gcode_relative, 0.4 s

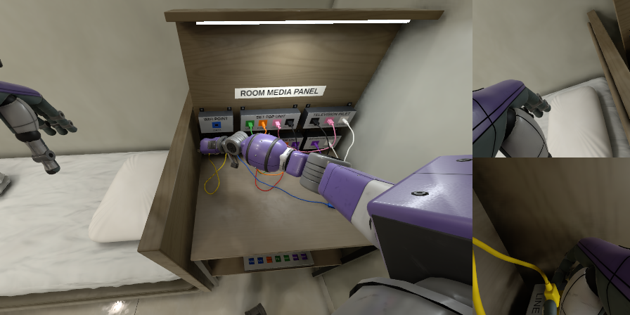R 670 -168 866, 64 -18 -74, 39 91 12, 10, tips 18 29 106, 18 66 109, 7 44 65, -10 43 57. L 468 152 1187, 0 0 -100, -100 0 0, 96, tips 15 12 123, 21 -106 124, 4 -106 125, -13 -107 122. Base. Head -27 46. Camera 131 -36 1376, 62 -31 -72, -45 -89 0

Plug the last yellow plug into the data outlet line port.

T1 G91 G1 X-14.4 Y6.2 Z-1.1 A0.0 B0.0 C0.0 S10.1
T1 M100 (middle) 0.0 -0.6 4.8
T1 M100 (ring) 0.1 -0.8 4.9
